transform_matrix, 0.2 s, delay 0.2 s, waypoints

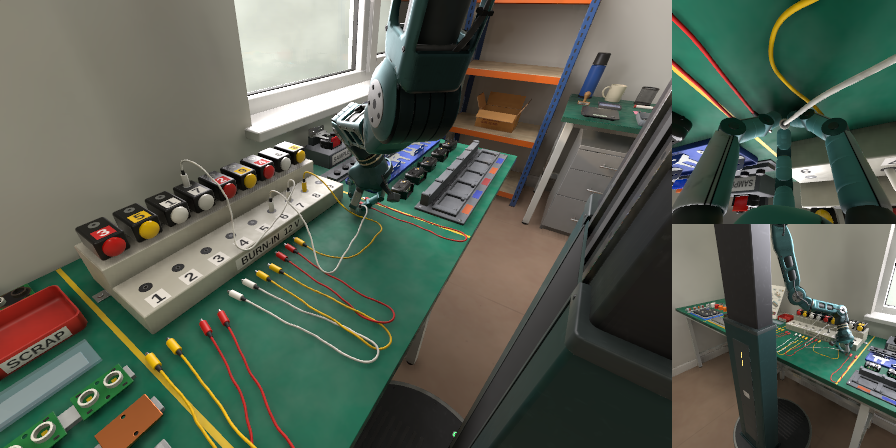R 342 -281 20, 29 -11 -95, 75 64 16, 12, tips 0 -13 152, 12 7 152, -14 8 152. Base. Camera -12 304 442, 48 -66 -58, -80 -60 2
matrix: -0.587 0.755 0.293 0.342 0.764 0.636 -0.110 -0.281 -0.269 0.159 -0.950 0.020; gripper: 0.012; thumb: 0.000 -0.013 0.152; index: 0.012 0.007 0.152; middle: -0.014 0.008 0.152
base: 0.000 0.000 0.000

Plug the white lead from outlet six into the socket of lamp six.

matrix: -0.630 0.776 0.008 0.348 0.776 0.630 -0.001 -0.283 -0.005 0.005 -1.000 0.030; gripper: 0.000; thumb: 0.000 -0.010 0.151; index: 0.008 0.004 0.150; middle: -0.009 0.006 0.150
base: -0.001 0.000 0.000
